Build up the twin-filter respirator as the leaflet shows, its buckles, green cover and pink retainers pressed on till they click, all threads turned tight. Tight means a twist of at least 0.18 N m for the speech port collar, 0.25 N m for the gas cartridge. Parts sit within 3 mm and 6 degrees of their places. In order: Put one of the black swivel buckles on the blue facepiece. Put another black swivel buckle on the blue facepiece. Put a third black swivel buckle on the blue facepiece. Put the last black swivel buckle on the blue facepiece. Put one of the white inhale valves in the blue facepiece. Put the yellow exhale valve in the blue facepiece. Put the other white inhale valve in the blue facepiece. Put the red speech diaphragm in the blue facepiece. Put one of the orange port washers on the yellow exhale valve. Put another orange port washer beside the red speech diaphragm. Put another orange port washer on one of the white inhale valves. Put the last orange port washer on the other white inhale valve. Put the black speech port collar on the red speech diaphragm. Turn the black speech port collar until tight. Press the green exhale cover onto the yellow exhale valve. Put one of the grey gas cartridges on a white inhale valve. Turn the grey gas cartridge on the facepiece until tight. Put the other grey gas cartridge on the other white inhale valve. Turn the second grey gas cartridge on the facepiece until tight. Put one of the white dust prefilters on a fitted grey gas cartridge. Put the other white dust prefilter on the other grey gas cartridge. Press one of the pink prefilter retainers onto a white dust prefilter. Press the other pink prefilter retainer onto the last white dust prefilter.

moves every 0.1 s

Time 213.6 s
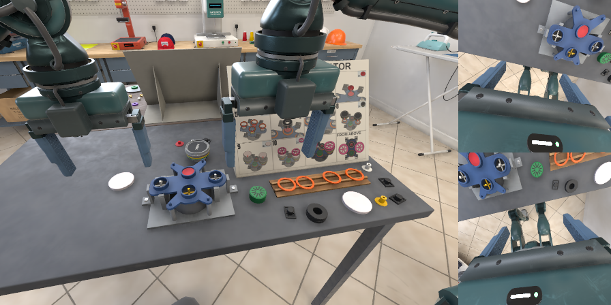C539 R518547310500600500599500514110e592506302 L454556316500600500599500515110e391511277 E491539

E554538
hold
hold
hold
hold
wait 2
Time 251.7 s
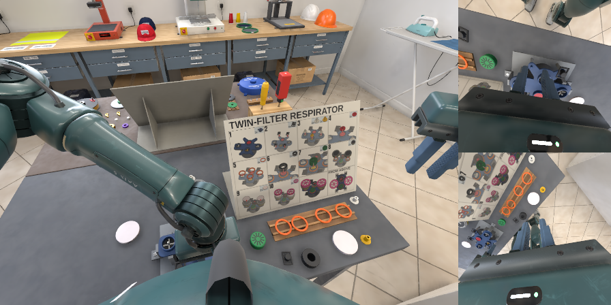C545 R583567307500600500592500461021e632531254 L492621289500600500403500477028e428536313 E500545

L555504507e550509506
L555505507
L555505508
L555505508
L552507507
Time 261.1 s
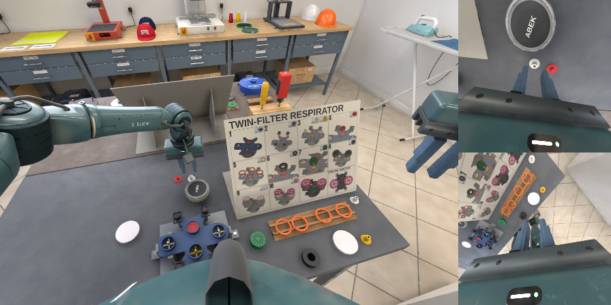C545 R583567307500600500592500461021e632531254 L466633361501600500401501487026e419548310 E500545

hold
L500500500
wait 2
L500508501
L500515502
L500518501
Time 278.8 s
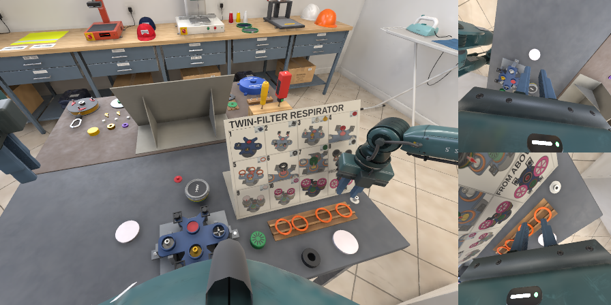C545 R588624334500600500595500470026e623540276 L416567305500600500459500591018e367531252 E500545

R552509519500487500500
R540514515500488499500
R527517510500489499500
R512515505
R504512502
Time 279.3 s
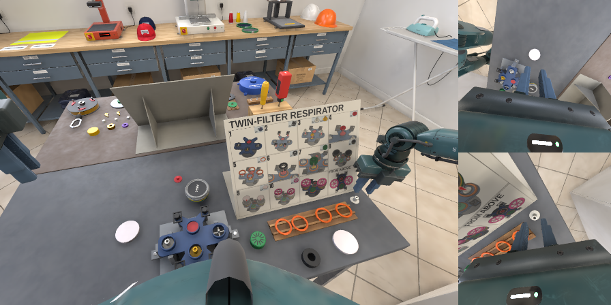C545 R603631340500600499599500486026e623543276 L416567305500600500459500591018e367531252 E500545

R500507500
hold
hold
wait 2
R499507499
R499514499
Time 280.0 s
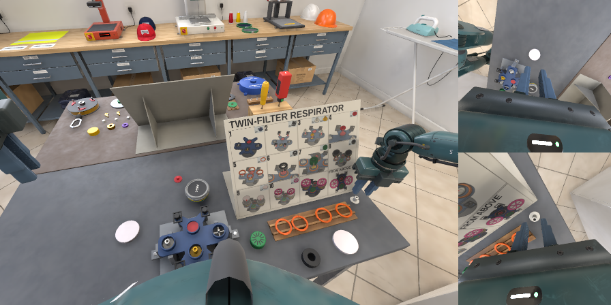C545 R603633340500600500599500486026e623544276 L416567305500600500459500591018e367531252 E500545

R500517499
R500514500
R499511500
R500509500
R501505500
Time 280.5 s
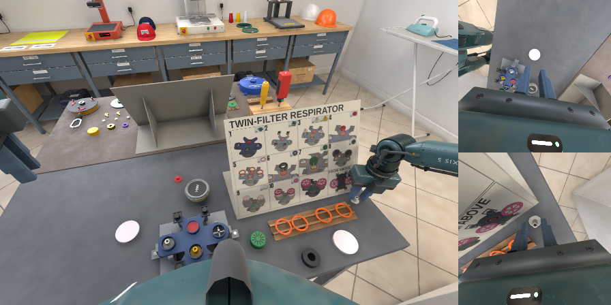C545 R603640340500600500599500486026e622547278 L416567305500600500459500591018e367531252 E500545

R500502500
hold
R500500500500499500483
hold
hold
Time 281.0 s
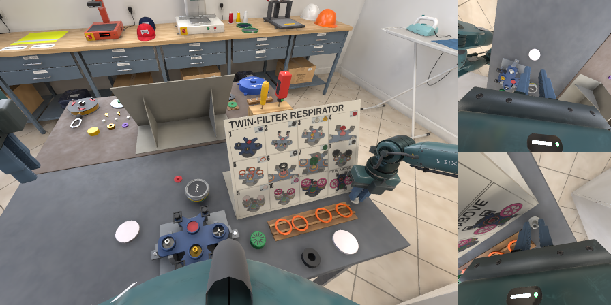C545 R603640340500600500599500487012e622547278 L416567305500600500459500591018e367531252 E500545

hold
R500500500500500500497
hold
R500500500500500500497
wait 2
R499492500
R496484499
R484479495e504488495
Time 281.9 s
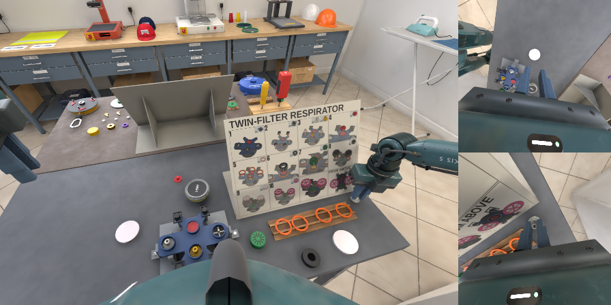C545 R602637340500600500599500487011e622546277 L416567305500600500459500591018e367531252 E500545

R470479491e502488498
R455481487e500490501
R447484485e496492507
R443488483
R442489483
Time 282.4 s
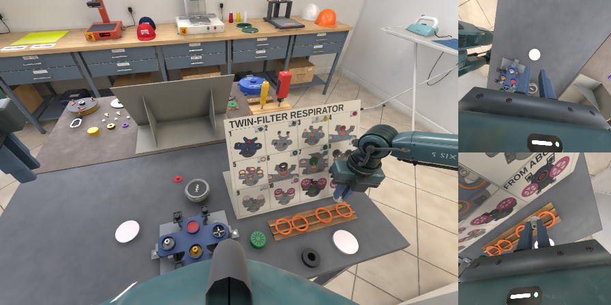C545 R579628333500600500599500487011e621541280 L416567306500600500459500591018e367530252 E500545

R442490483
R443490484
R442491483
R442491483e473496529
R443491483
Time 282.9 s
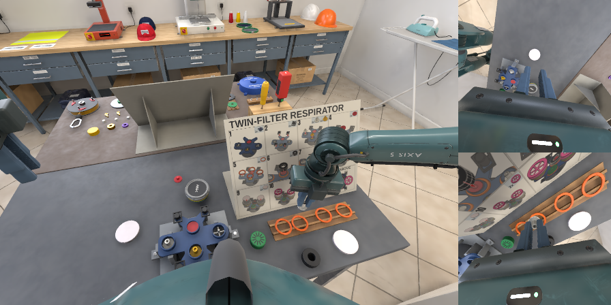C545 R549623324501600500599499487011e610541293 L416567305500600500459500591018e367531252 E500545

R443490483
R443491483
R443491483
R443491483
R442492483e451500522
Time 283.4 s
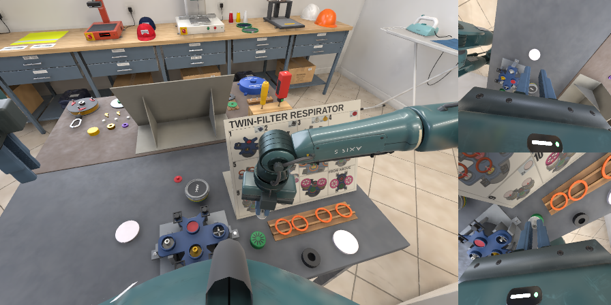C545 R518618316501600500599499487011e589541307 L416567305500600500459500591018e367530252 E500545

R444494484e450500518
R448497485e450501514
R459504488
R472511492
R486513496
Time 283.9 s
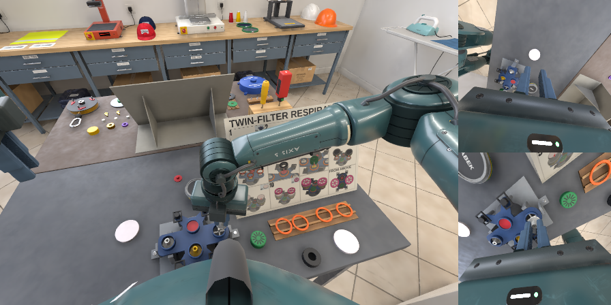C545 R495618309501600500599499487011e566542314 L416567305500600500459500591018e367530253 E500545

R496512498500500501500
R500507500
hold
hold
hold
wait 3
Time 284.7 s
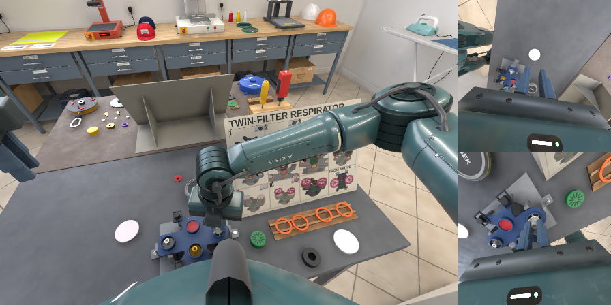C545 R493621309500600500599500487011e565544314 L416567305500600500459500591018e367530253 E500545

R501501500
R501502500
R501504500
R500506500
R500507500
